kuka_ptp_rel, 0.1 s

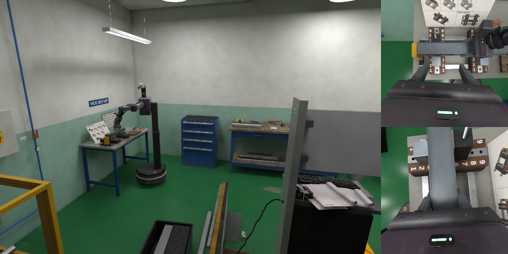R joints 70 12 -99 76 -41 -11 -104, 507 121 142, 17 47 -86, 94 -35 0, 55. L joints 101 82 -109 130 -54 -14 -73, 456 251 303, 45 -22 -87, -43 -90 0, 75. Torso joints 883. Base. Camera -346 3408 1052, -10 -96 -25, -100 10 0

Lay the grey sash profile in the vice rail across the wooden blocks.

R: PTP_REL {A1 -0.22, A2 -0.07, A3 -0.16, A4 -0.30, A5 0.30, A6 0.06, A7 -0.24}
R: GRIP(44.9)
